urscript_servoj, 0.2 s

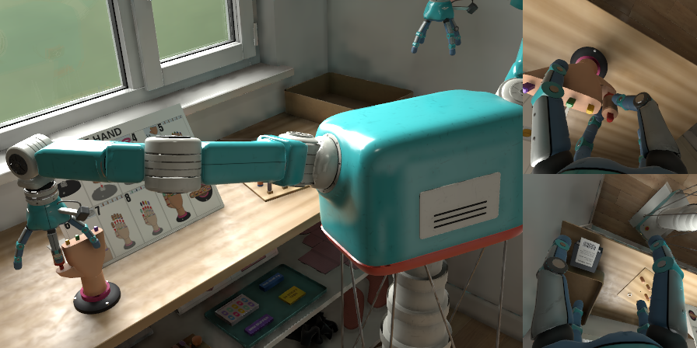R joints 130 78 -93 92 -57 105 131, 437 -324 328, 0 0 -100, 0 100 0, 126, tips 0 -73 123, 72 0 123, 0 72 123, -72 0 123. L joints 84 137 -99 77 -69 86 138, 122 774 148, -3 1 -100, -100 -6 3, 14, tips 0 13 122, 76 0 121, 0 -14 122, -75 0 122. Torso joints 299. Base. Camera -936 692 797, 84 -28 -46, -35 -93 -7
servoj([2.2623, 1.3622, -1.6274, 1.6020, -0.9987, 1.8308, 2.2935]) # right
rq_move(0) # right
set_thumb([0.000, -0.073, 0.123]) # right
set_index([0.072, 0.000, 0.123]) # right
set_middle([0.000, 0.072, 0.123]) # right
set_ring([-0.072, 0.000, 0.123]) # right
servoj([1.4708, 2.3844, -1.7270, 1.3359, -1.2025, 1.4992, 2.4049]) # left
rq_move(226) # left
set_thumb([0.000, 0.013, 0.122]) # left
set_index([0.076, 0.000, 0.121]) # left
set_middle([0.000, -0.014, 0.122]) # left
set_ring([-0.075, 0.000, 0.122]) # left
set_torso([0.299])
set_base([0.000, 0.000, 0.0000])

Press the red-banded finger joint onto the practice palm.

servoj([1.4862, 2.4033, -1.7435, 1.3430, -1.1821, 1.4785, 2.3911]) # left
rq_move(255) # left
set_thumb([0.000, -0.002, 0.113]) # left
set_index([0.075, 0.000, 0.122]) # left
set_middle([0.000, 0.008, 0.109]) # left
set_base([0.000, 0.000, -0.0001])
